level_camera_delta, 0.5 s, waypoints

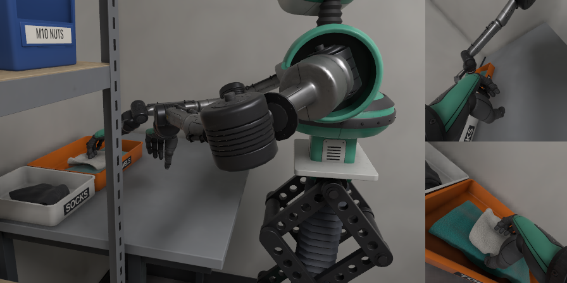R -362 425 1124, -15 99 4, -96 -16 21, 67, tips 15 6 124, 21 88 125, 4 88 125, -13 88 122, -27 89 109. L -114 339 914, -7 97 22, 26 23 -94, 33, tips 15 -23 124, 21 -71 126, 5 -71 125, -12 -71 121, -28 -73 109. Base. Camera 470, 2 29 96, 100 -5 0

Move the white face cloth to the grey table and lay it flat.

R493500502500500503482t500509500i500490500m500490500r500490500l500488500 L500500500500500500501t500501500i500500500m500500499r500500500l500500500 B500500500
